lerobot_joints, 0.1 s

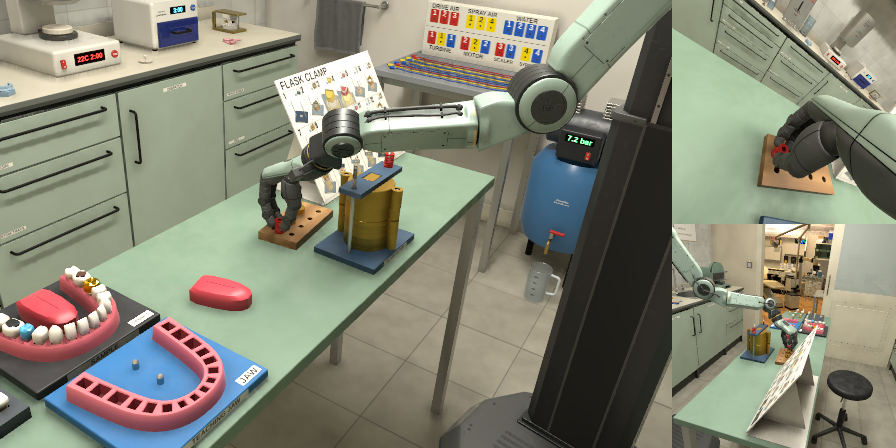R joints 49 26 56 -32 -55 54, 458 -545 896, 0 -5 -100, -1 -100 5, 9, tips 20 42 148, 31 69 150, 8 70 150, -13 48 72. Torso joints 836. Base. Camera 1207 251 1489, -67 -57 -48, -68 73 6
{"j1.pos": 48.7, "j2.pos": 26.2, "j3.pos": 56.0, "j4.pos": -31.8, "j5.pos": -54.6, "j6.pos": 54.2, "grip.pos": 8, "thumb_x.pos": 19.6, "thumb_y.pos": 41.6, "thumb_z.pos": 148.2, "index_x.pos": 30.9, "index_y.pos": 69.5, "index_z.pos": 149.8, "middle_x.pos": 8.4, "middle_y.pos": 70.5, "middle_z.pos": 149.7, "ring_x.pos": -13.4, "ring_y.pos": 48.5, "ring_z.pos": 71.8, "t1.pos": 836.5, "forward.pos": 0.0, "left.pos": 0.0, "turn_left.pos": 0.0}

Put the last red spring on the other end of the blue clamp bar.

{"j1.pos": 48.7, "j2.pos": 25.9, "j3.pos": 57.2, "j4.pos": -31.4, "j5.pos": -55.5, "j6.pos": 53.6, "grip.pos": 0, "thumb_x.pos": 20.4, "thumb_y.pos": 52.0, "thumb_z.pos": 144.7, "index_x.pos": 29.7, "index_y.pos": 64.2, "index_z.pos": 148.2, "middle_x.pos": 7.4, "middle_y.pos": 65.4, "middle_z.pos": 147.0, "ring_x.pos": -13.4, "ring_y.pos": 49.5, "ring_z.pos": 68.8, "t1.pos": 836.5, "forward.pos": 0.1, "left.pos": 0.0, "turn_left.pos": 0.0}
